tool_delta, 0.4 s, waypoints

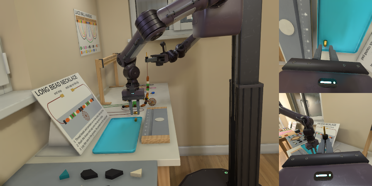R 38 132 1319, -77 0 -63, -63 1 77, 4. L -54 367 1074, 0 100 0, -100 0 9, 23. Base. Camera 417, -2 24 97, 100 8 0

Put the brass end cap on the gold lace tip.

R500500500500500500497 L501499527 B500500500
